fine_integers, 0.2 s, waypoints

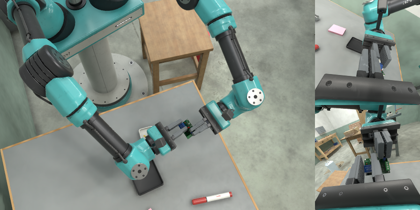R 734 -20 135, 5 100 8, 99 -4 -15, 18. L 775 3 149, -7 -99 -14, -98 4 20, 3. Camera 1000 -296 1147, -34 23 -91, 59 81 -1
73439,-1984,13474,-12448,-10141,-11728,1780,77484,279,14863,13618,-11904,9518,321

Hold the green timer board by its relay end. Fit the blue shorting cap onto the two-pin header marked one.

73460,-2019,13527,-12430,-10140,-11769,0,77483,377,14665,13627,-11922,9505,42
